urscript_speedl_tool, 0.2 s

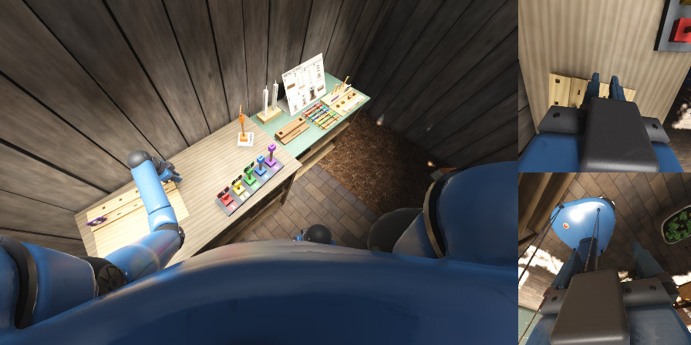R 185 793 82, 0 100 1, 99 0 14, 94. L -402 759 383, 20 97 15, 60 0 -80, 21. Base. Camera 1718, 0 88 48, 100 0 0

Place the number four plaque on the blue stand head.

speedl(in_tool([0.000, 0.000, 0.000, 0.00, 0.00, 0.00]), a=5) # right
rq_move(0) # right
speedl(in_tool([-0.219, -0.070, 0.007, 0.00, -0.03, 0.04]), a=5) # left
rq_move(198) # left
set_base([0.000, 0.000, 0.00])
